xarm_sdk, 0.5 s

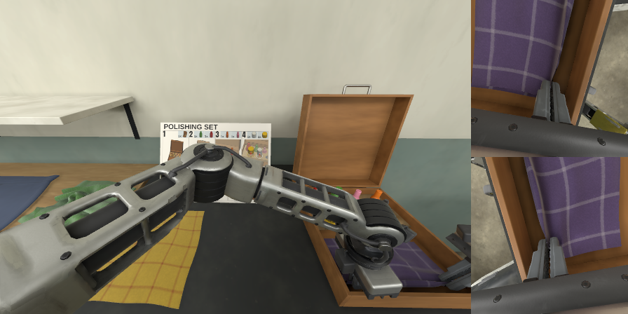R 411 -411 30, -5 24 -97, 97 24 1, 5. L 358 -202 29, 6 -24 -97, -97 -24 0, 2. Base. Head 15 30. Camera 127 23 453, 84 22 -50, 25 -97 0
right.set_servo_cartesian([411.4, -410.6, 29.9, 179.6, -14.1, 103.9])
right.set_gripper_position(38)
left.set_servo_cartesian([358.4, -201.7, 29.0, 179.9, -14.0, -76.3])
left.set_gripper_position(17)
base.move(0.0, 0.0, 0.0)
head.move(14.6, 30.2)

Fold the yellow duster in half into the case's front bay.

right.set_servo_cartesian([411.7, -411.6, 30.9, 179.6, -14.1, 103.8])
right.set_gripper_position(126)
left.set_servo_cartesian([358.4, -201.5, 30.3, 179.9, -14.0, -76.3])
left.set_gripper_position(125)
